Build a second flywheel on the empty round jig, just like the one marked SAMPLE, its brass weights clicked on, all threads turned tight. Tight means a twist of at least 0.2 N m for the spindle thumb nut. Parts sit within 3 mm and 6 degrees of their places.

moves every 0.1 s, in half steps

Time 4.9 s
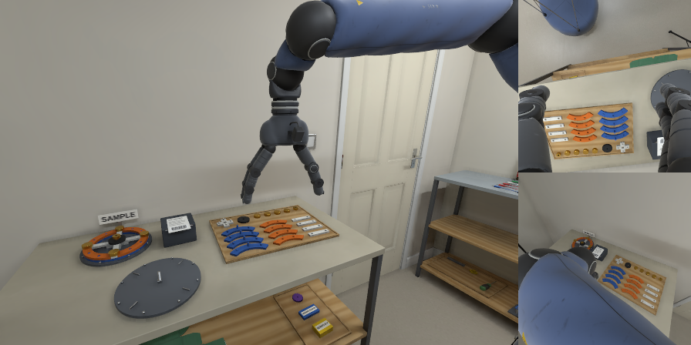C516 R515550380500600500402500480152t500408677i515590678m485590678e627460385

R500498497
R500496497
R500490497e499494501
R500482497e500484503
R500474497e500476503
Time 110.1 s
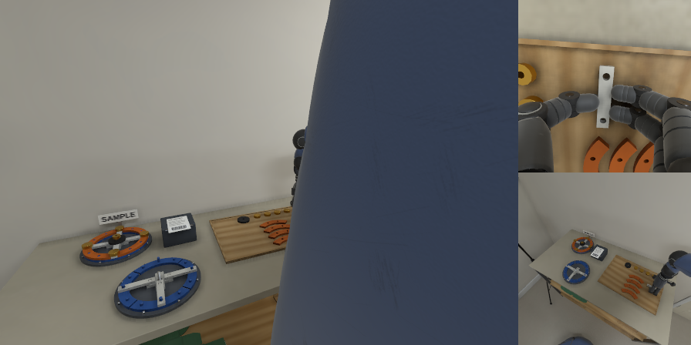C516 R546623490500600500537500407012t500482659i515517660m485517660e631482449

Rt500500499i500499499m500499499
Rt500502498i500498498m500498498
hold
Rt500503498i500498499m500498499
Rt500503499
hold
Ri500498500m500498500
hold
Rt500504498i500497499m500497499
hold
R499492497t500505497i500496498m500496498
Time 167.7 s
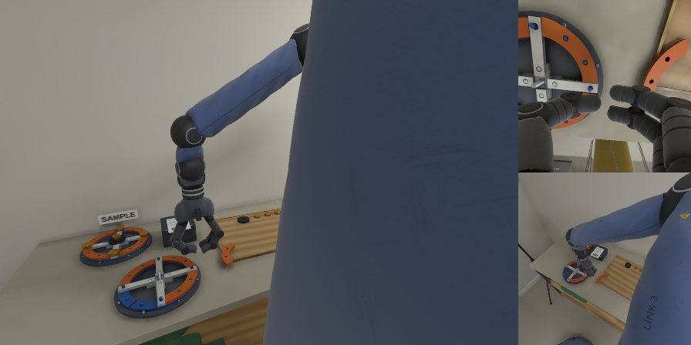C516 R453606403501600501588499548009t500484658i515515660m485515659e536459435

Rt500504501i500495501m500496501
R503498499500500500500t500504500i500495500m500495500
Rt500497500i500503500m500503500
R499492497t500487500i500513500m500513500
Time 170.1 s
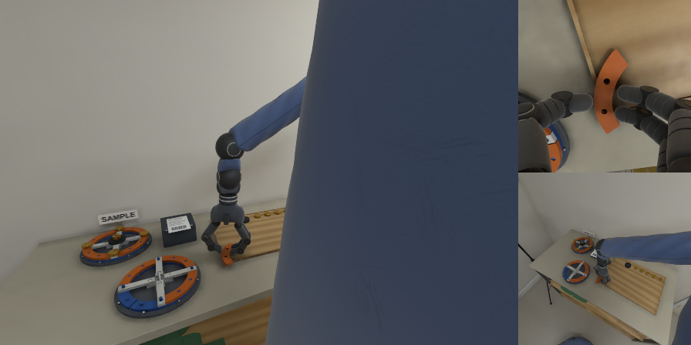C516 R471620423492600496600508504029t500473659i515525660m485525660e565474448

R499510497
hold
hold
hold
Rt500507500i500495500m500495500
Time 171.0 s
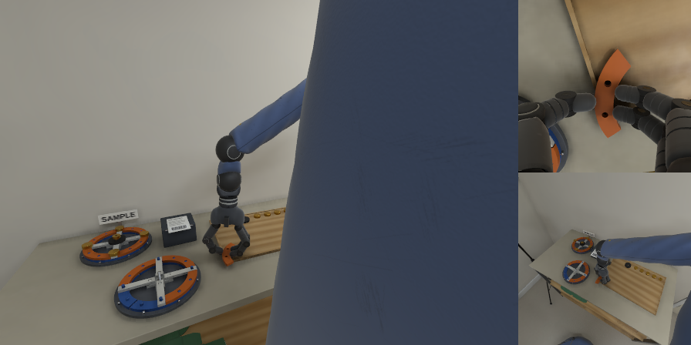C516 R471622423492600496600508504022t500477659i515522660m485522660e564475448

hold
hold
Rt500503499
Rt500504498i500497499m500497499
hold
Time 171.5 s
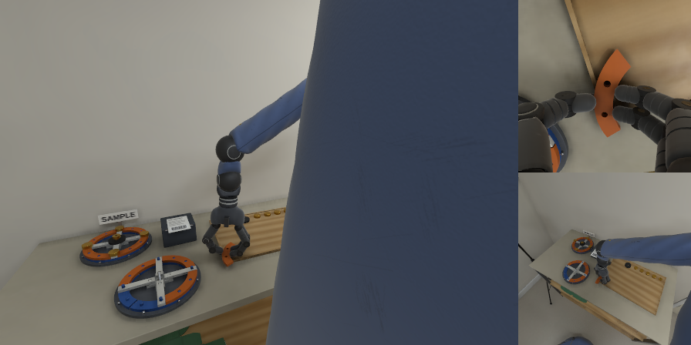C516 R471622423492600496600508504022t500477658i515522660m485522660e564475448

hold
Rt500505498i500496498m500496498
hold
Rt500506497i500495498m500495498
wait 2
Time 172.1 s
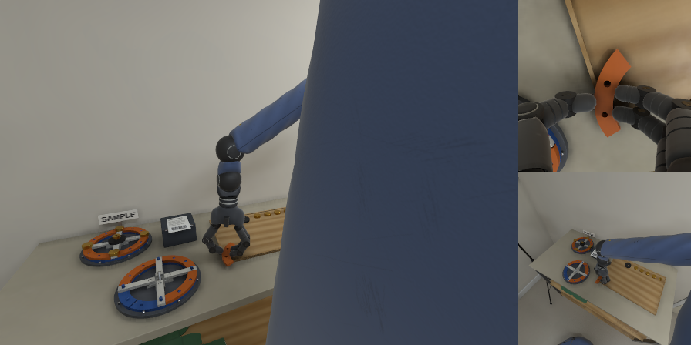C516 R471622423492600496600508504021t500478658i515522660m485522660e564475448

R499486497t500507497i500494498m500494498
R497470496500498500500e497480496
R490446488500490500500
R479428476501478498500
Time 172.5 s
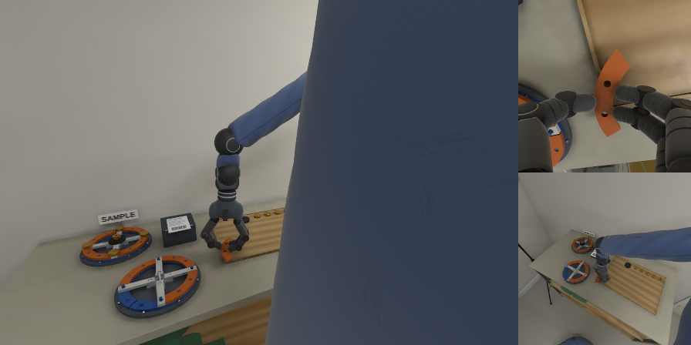C516 R470614422492600496599508509021t500478659i515522660m485521660e564470447

R453434447501464498500
R426456420501452498500e412466466
R410480404501444498500e388480456
R405490400500440500500e384490450
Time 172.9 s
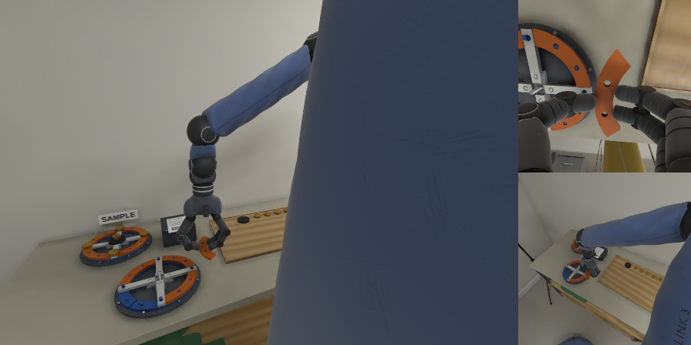C516 R453606405495600494589507545021t500478659i515522660m485521660e547462440

R408496399498438499500e385492444
R409496400500436500500e384494437
R411498401500438500500e386492429
R411502401500442500500
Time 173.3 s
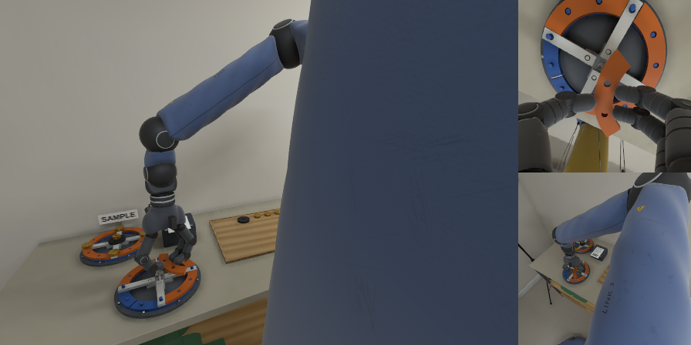C516 R434606385499600493560506580021t500478659i515522660m485521660e522459426

R417508408499450502500
R428516421501460503500
R453530447501472503500
R473540469499482502500
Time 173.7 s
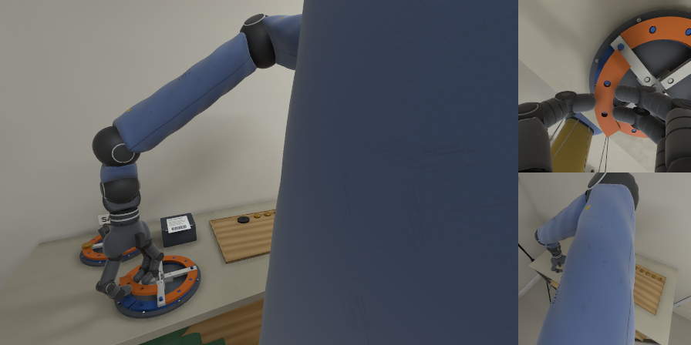C516 R420611370501600493536506593021t500478659i515522660m485521660e503462412

R490536488499492502500
R498524499
hold
R504500497
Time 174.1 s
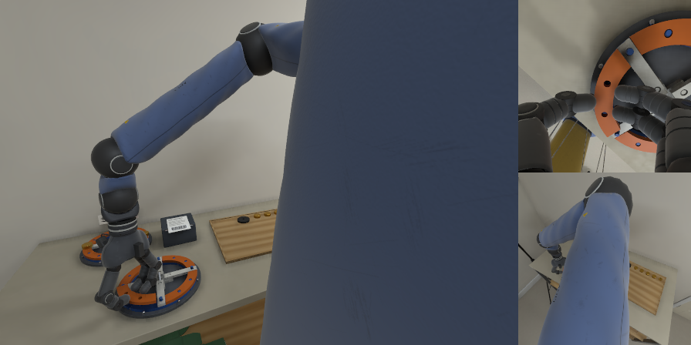C516 R420616370500600492534507594021t500478659i515522660m485521660e501466411

hold
hold
R499498497
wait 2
R501500498
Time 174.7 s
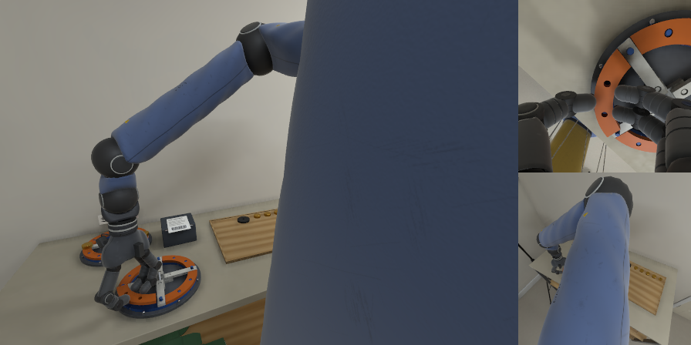C516 R420616370500600492534507594021t500478659i515522660m485521660e501466411

hold
R498504499
R498506499
R501508498
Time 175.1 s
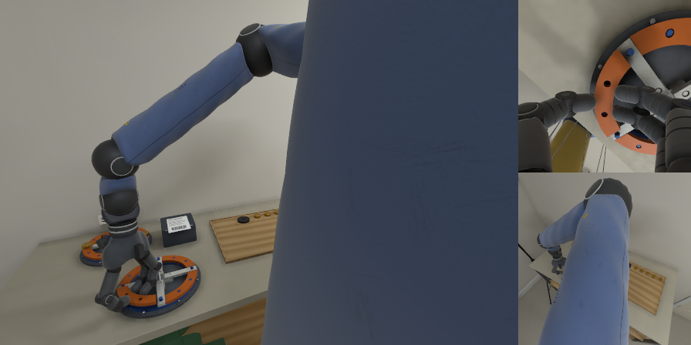C516 R420617370500600492534507594021t500478659i515522660m485521660e500467411

R501508498
R499508497
R499506497e503526508
hold
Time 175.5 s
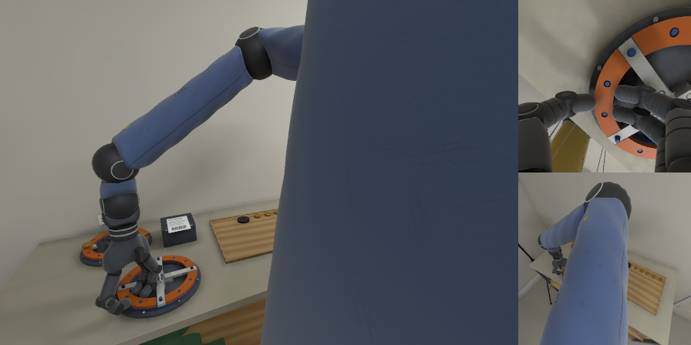C516 R420619370500600492534507594021t500478659i515522660m485521660e500470412

R501500498
hold
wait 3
R501500498
R503500499
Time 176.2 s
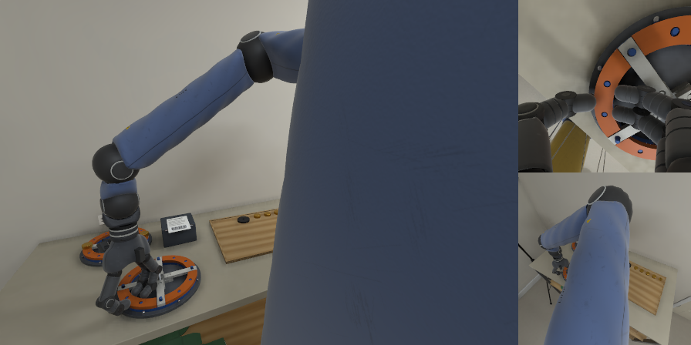C516 R420620370500600493534507594021t500478659i515522660m485521660e501470412

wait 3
R501502498t500504499i500497499m500497499
Rt500500501i500499500m500499500
Rt500498500i500502500m500502500
R501500498t500497500i500503500m500503500
R501498498t500495500i500505500m500505500
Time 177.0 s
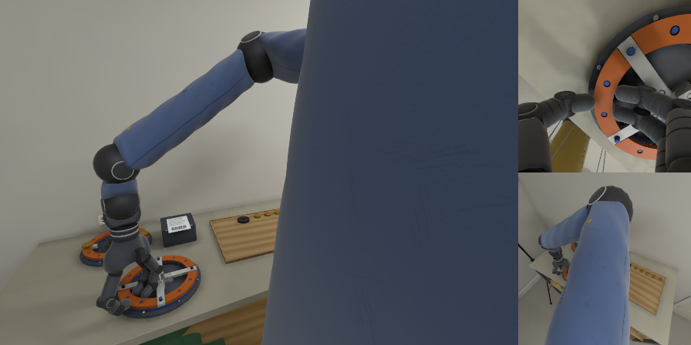C516 R420620370500600492534507594024t500476659i515523660m485523660e501471412

R499492497t500492500i500508500m500508500
R499482497t500488503i500513504m500513504
R500472500t500490504
R506456510500506500500
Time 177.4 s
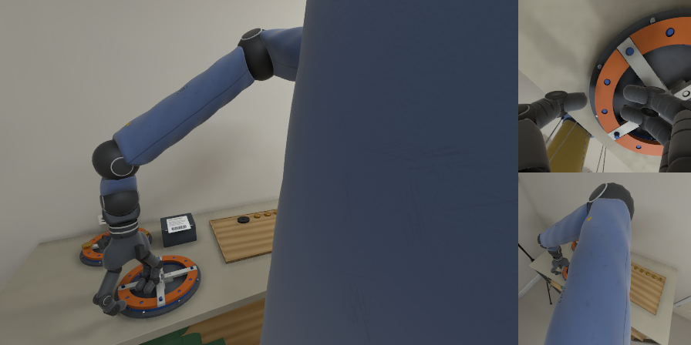C516 R420617370500600493534507594048t500464661i515535663m485535664e502468413

R515442523500512500500m500502500
R530448556500520500500t500499500
R545466588501528498500t500500499
R554482606501534498500
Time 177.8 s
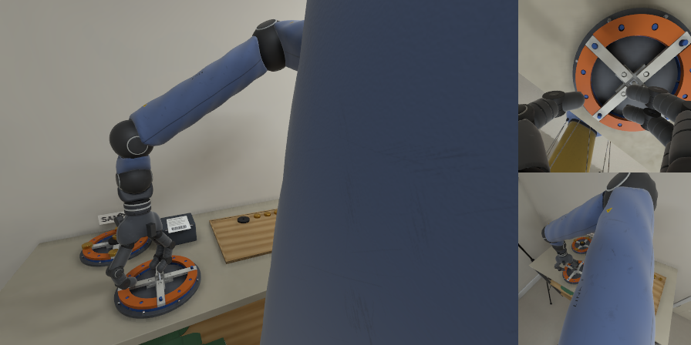C516 R426607382499600493547507588052t500462663i515537664m485537664e513462420

R556492610503538499500
R557496608503540499500
R557498608503542499500t500500501e573504546
R556498607504542497500
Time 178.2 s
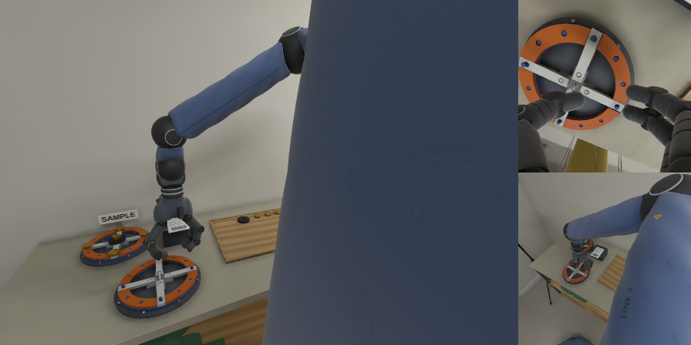C516 R438606406497600495571506570052t500462662i515537664m485537664e530462432

R554496606504544497500
R555498609503546499500
R556498610503546499500
R555498609504546497500
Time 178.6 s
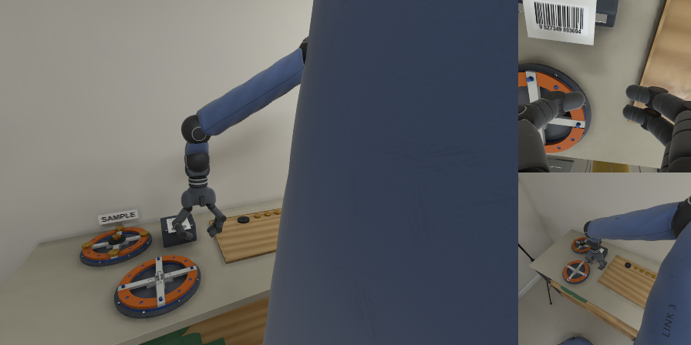C516 R451606430497600497590504543052t500462663i515537664m485537664e546464440

R555498609504546497500
R556498607502546496500e550516521
R556498607502544496500e549514518
R555498609504542497500e545516516
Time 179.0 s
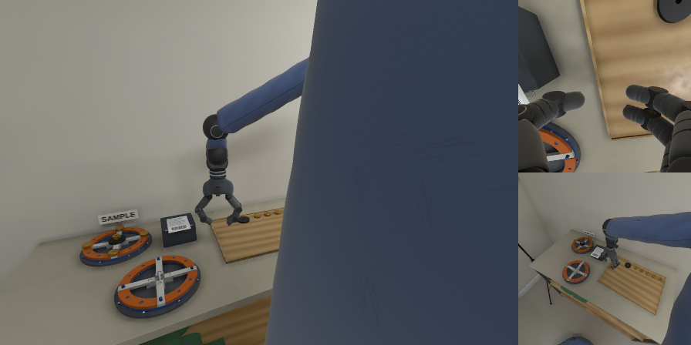C516 R463606454498600498599502510052t500462663i515537664m485537664e559466445

R555498609504540497500e542518515
R553498608503538499500e534520513
R551502602501534498500
R546510591501528498500
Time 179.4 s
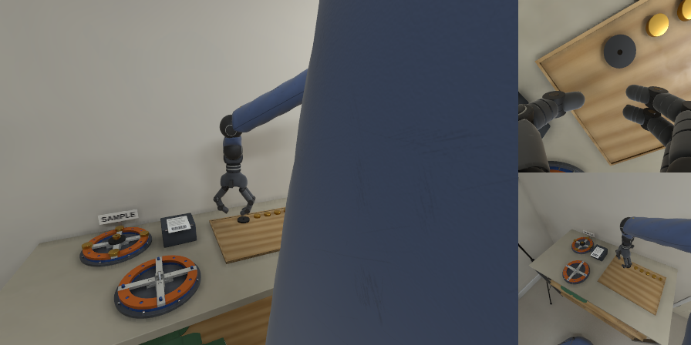C516 R475607477499600499598501482052t500462663i515537664m485537664e568470448

R539520574504522497500
R525534544504516497500
R511540522503512499500
R504532506
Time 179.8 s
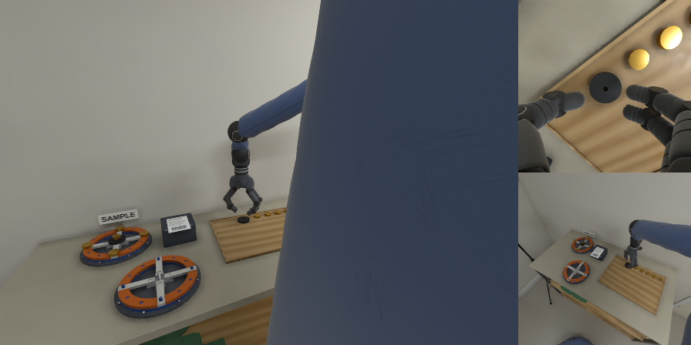C516 R481614489500600499595500469052t500462663i515537664m485537664e569476449

R501520498e495532502
R500506496e499524502
hold
hold
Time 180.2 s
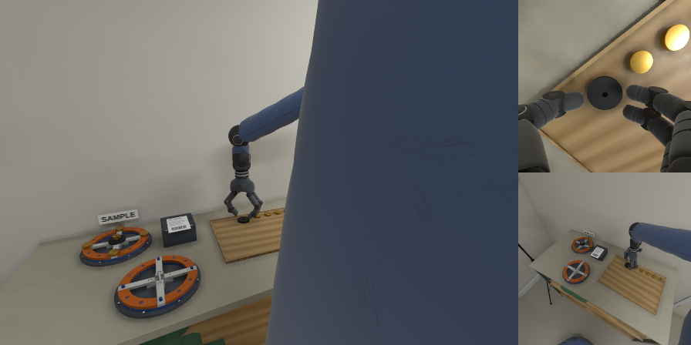C516 R481617489500600500595500468052t500462663i515537664m485537664e570479450

hold
R499498497
hold
R499502497
R500510496
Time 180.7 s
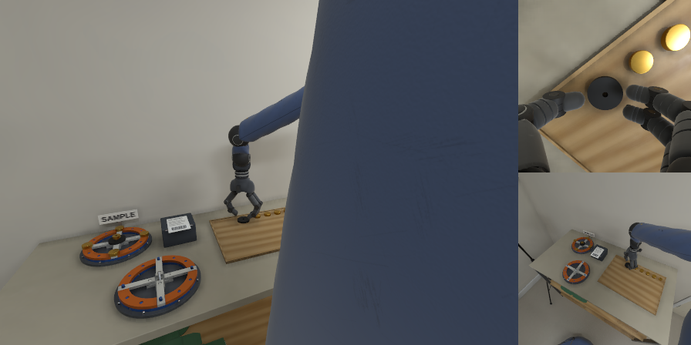C516 R481617489500600500595500468052t500462663i515537664m485537664e570480450

R500518496
R500520496
R500516496
R499510497
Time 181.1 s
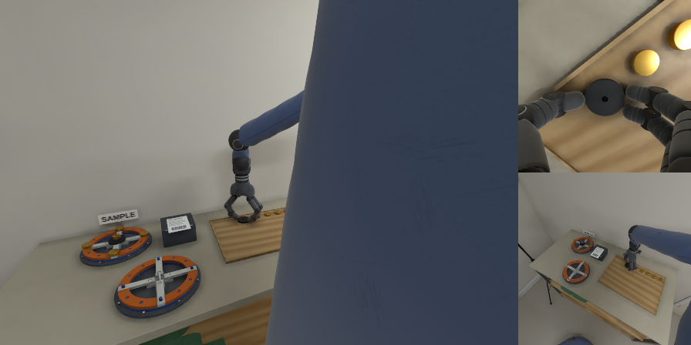C516 R481622489500600500595500468052t500462663i515537664m485537664e569483450

R499504497
Rt500499500
hold
hold
Rt500504496i500495496m500495496
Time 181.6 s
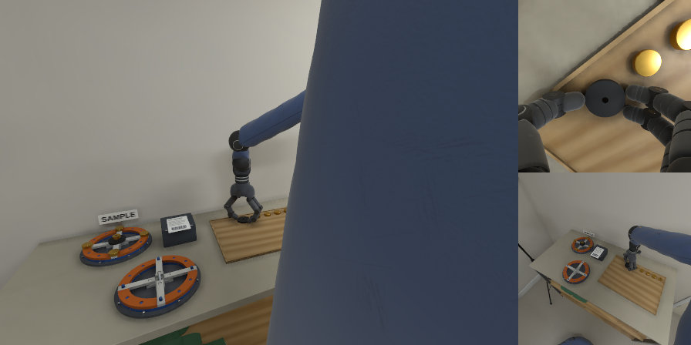C516 R481622489500600500595500468052t500462662i515537664m485537664e569483450

Rt500504497
hold
Rt500498501i500501499m500501499
Rt500501501i500499499m500499499
Rt500505500i500497499m500497499
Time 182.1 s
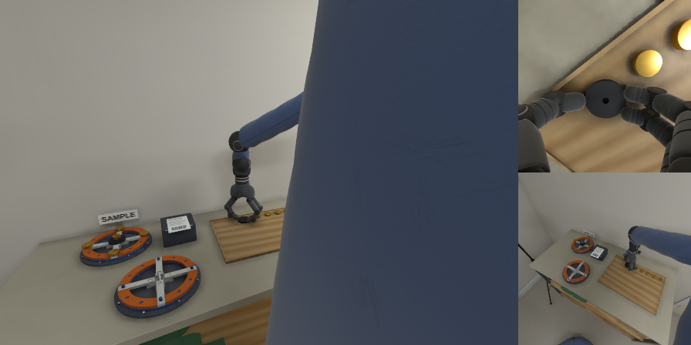C516 R481623489500600500595500468047t500464660i515534660m485533660e569483450

Rt500508497i500494498m500494498
R499498497t500505498i500496499m500496499
Rt500506497i500494499m500494499
Ri500493499m500493499
Rt500507497
Ri500493498m500493498
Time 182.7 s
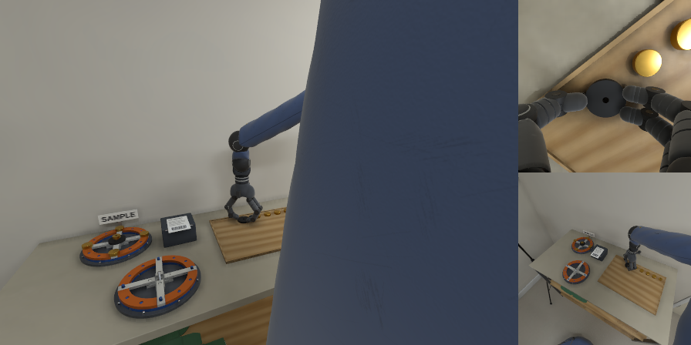C516 R481622489500600500595500468043t500466659i515532660m485532660e569483450

hold
hold
R499486497
R499470497
R500440496
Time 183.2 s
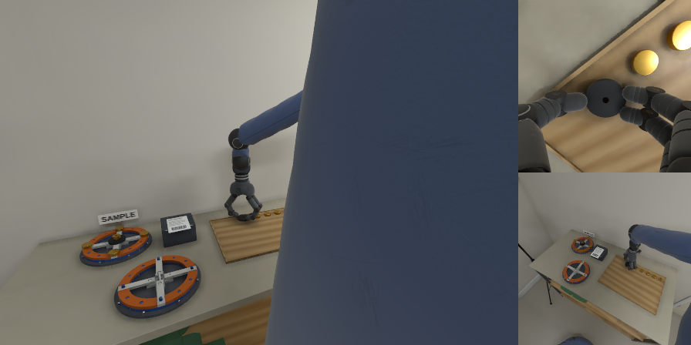C516 R481620489500600500595500468043t500466659i515532660m485532660e569482450

R497418489
R479412458
R459424421
R443452397e465474489
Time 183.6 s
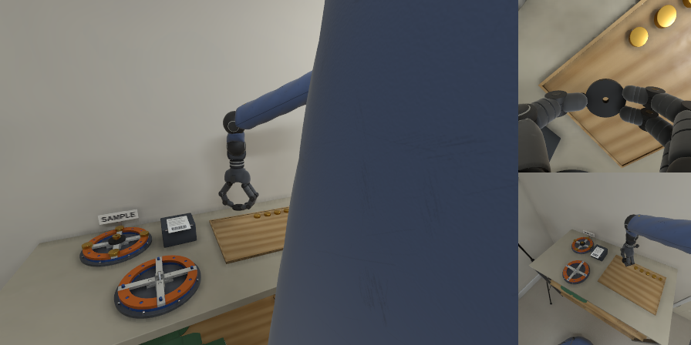C516 R475602478499600501595501468043t500466659i515532660m485532660e571472449

R436478384e453486487
R435494377
R437496378
R436498380
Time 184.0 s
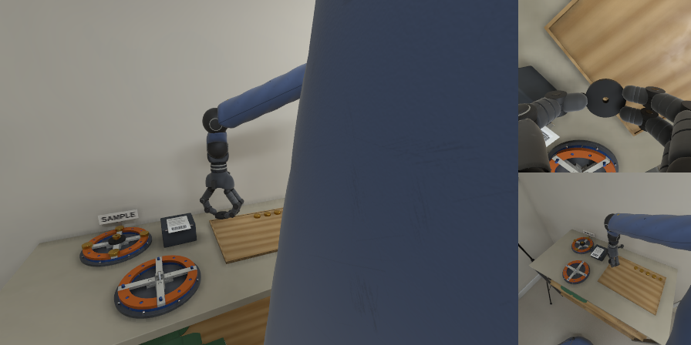C516 R461601453500600501595500468043t500466659i515532660m485532660e561469446

R437498378
R437498378e430512478
R436496380500502500500e428508474
R436496380e425508471
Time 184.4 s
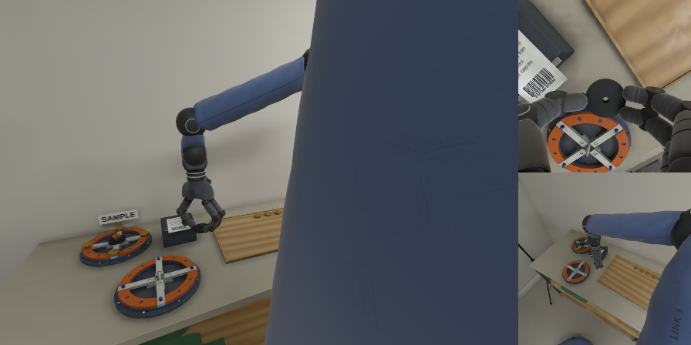C516 R447601427500600501594500467043t500466659i515532660m485532660e547471442

R436498378e424512468
R437500378e423518465
R438502383e422516460
R444508393
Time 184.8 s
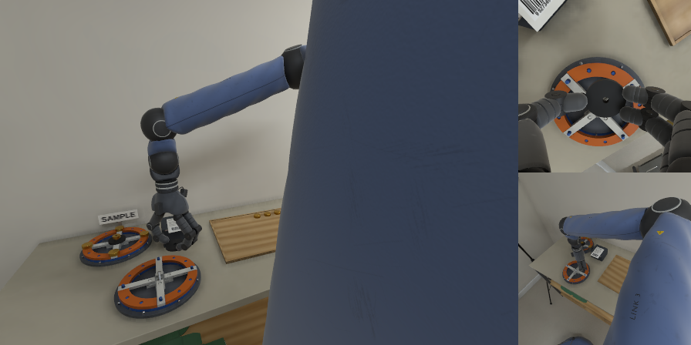C516 R434602402500600501594500467043t500466659i515532660m485532660e529473434

R452518406
R466532434499500502500
R482542464
R495536488
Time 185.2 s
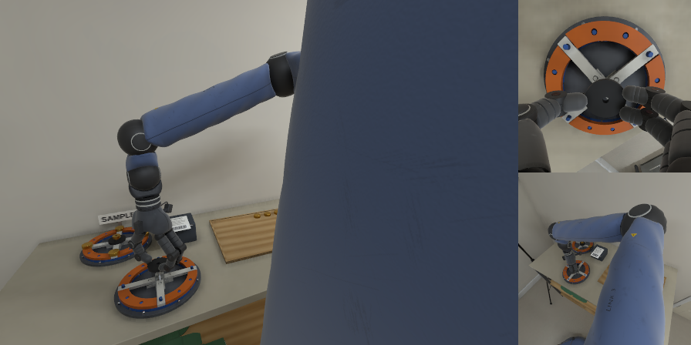C516 R427609391500600500594500467043t500466659i515532660m485532660e519479428

R500524496
R501510498
hold
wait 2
R499498497
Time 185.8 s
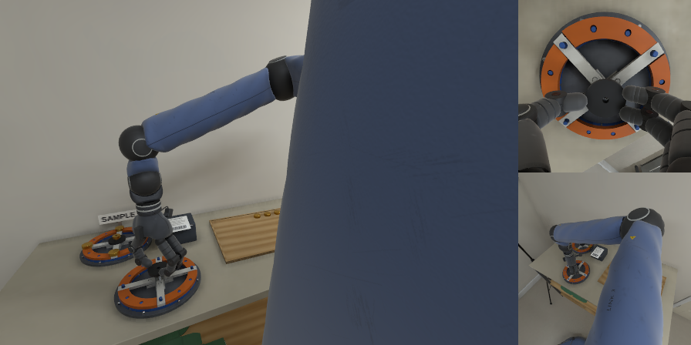C516 R427612391500600500594500467043t500466659i515532660m485532660e518481428

hold
R497500496501500498500i500493497m500492497
R497502496
R499506497
R501508498
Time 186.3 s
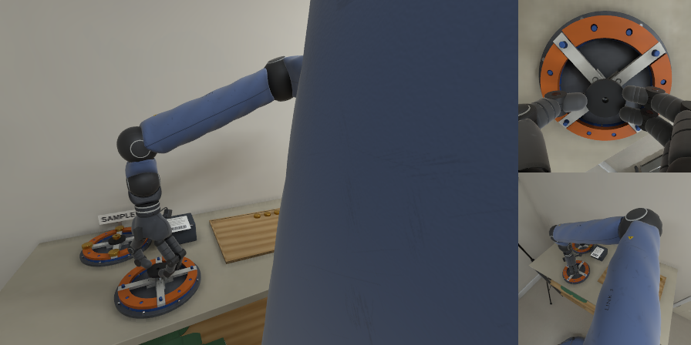C516 R427613391500600501594500467043t500466659i515532660m485531660e517482427

R501508498
R499508497
R499508497
R499508497
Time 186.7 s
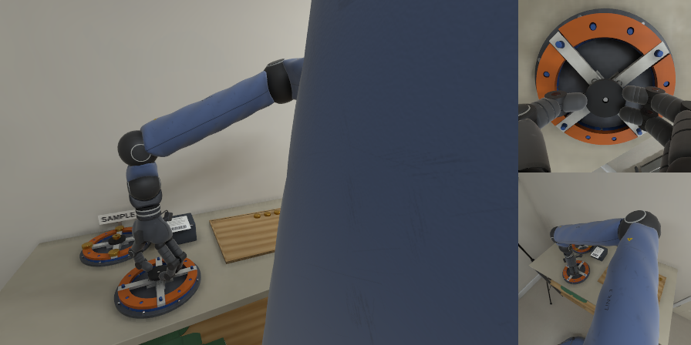C516 R427615391501600501594500467043t500466659i515532660m485531660e517484427

R499508497
R499510497
R499508497
R499506497
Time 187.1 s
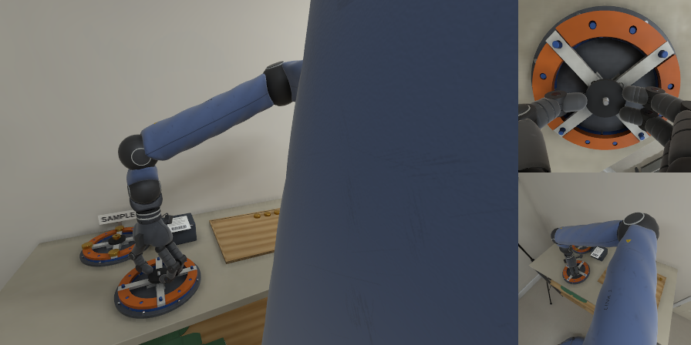C516 R427617391501600501594500467043t500466659i515532660m485531660e517485427

hold
hold
R500500496t500506498i500495498m500494498
Rt500502499i500498499m500498499
Rt500499501i500501500m500501500
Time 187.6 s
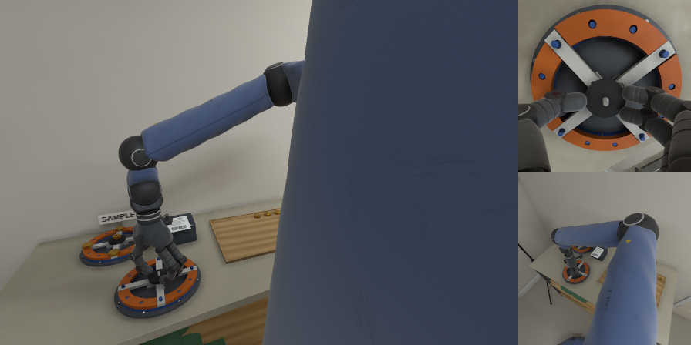C516 R427618391500600501594500467043t500465659i515532660m485531660e517485427

R501498498t500498504i500502500m500502500
R501496498i500503502m500503501
R499492497m500503501
R499484497i500502501
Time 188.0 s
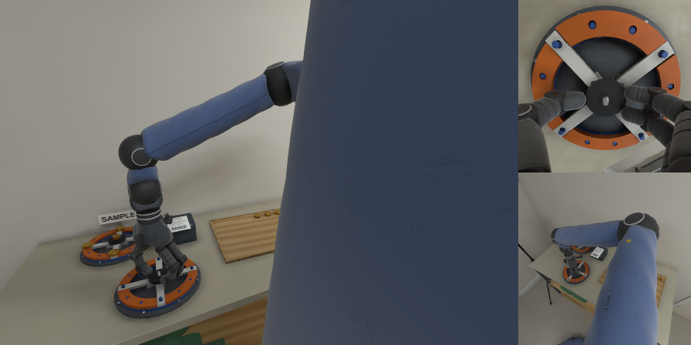C516 R427617391500600501594500467048t500463663i515534661m485534660e517485427

R499474497t500500499i500502502m500503503
R499466497t500500498i500502502
R499466497t500499498
R501476498501500498500t500499499
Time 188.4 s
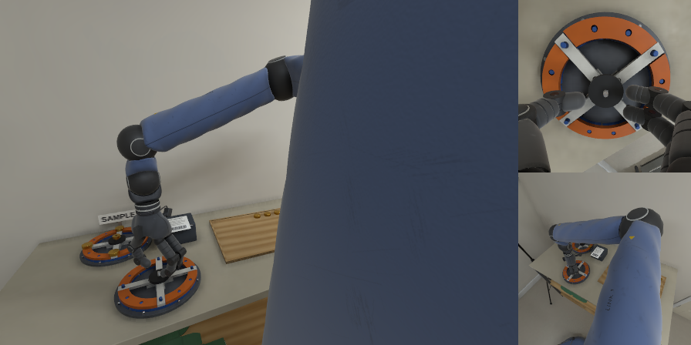C516 R427611391500600501594500467051t500463661i515537663m485537663e518481428

hold
Rt500499501
hold
R499496497t500504497i500496497m500496497
R500488500t500505496i500495497m500495497
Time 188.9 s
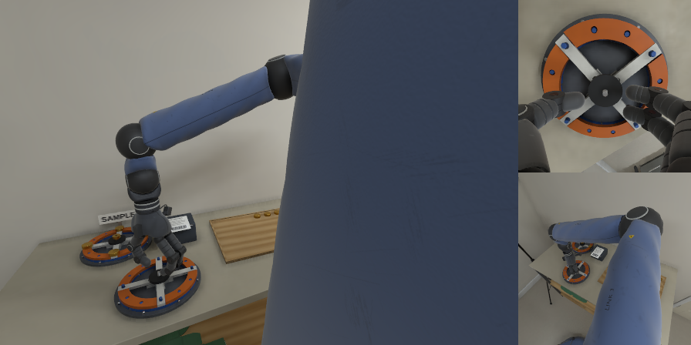C516 R427610391501600501594499467050t500463661i515536662m485536662e517481427

R504480505t500504497e505484503
R518478527500502500500i500497499m500496499
R534482553500504500500i500495500m500495500
R552490578500508500500t500501500
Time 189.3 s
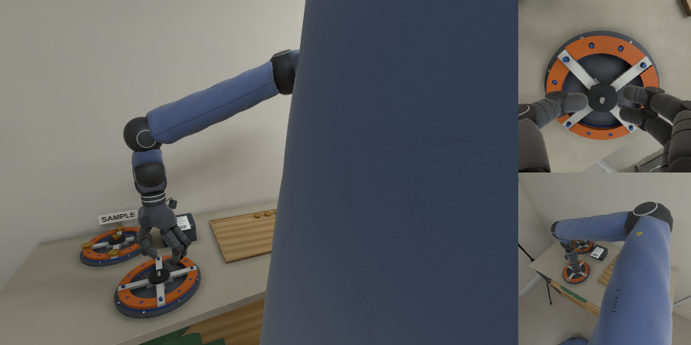C516 R430607395501600501594499466042t500467658i515531660m485531660e523477431

R562494594500510500500t500502500i500500499m500500499
R566496603500512500500t500505499i500499499m500499499
R566498603500514500500t500503500i500499500m500499500e579494538
R566498603500516500500t500501500i500498500m500498500
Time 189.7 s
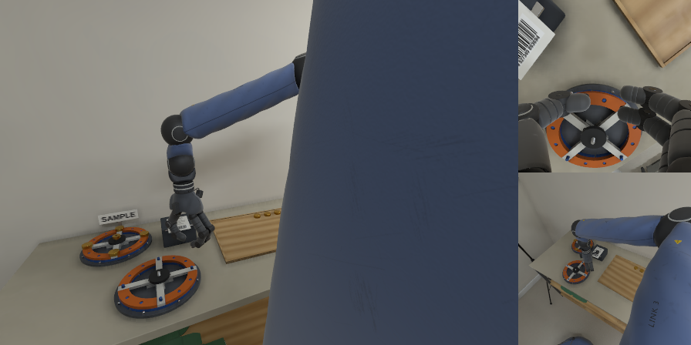C516 R445606419500600500591500458035t500471658i515528660m485528660e540475440

R564496600500516500500t500503499i500496499m500496499
R565496602501516498500t500499500i500500501m500500501
R566498603501516498500t500500501i500501501m500501501
R566496603500518500500
